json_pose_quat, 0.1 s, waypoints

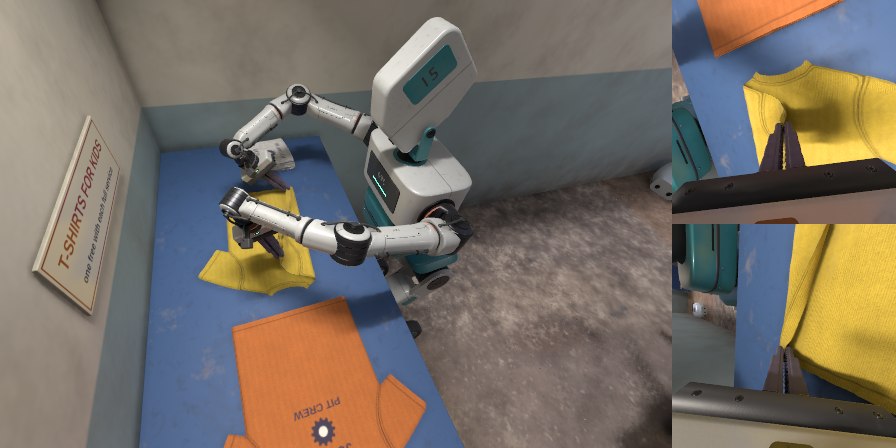R 395 -259 32, -65 5 -76, 76 -5 -65, 4. L 489 52 55, -35 2 -94, 93 -6 -35, 5. Base. Camera 564 619 858, -27 -60 -76, -94 33 8
{"right": {"position": [0.395, -0.259, 0.032], "rotation": [0.255, -0.686, -0.640, 0.233], "gripper": 0.004}, "left": {"position": [0.489, 0.052, 0.055], "rotation": [0.129, -0.719, -0.672, 0.122], "gripper": 0.005}, "base": [0.000, 0.000, 0.000]}

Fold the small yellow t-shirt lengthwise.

{"right": {"position": [0.396, -0.260, 0.029], "rotation": [0.273, -0.676, -0.636, 0.251], "gripper": 0.000}, "left": {"position": [0.495, 0.051, 0.036], "rotation": [0.135, -0.718, -0.671, 0.130], "gripper": 0.007}}
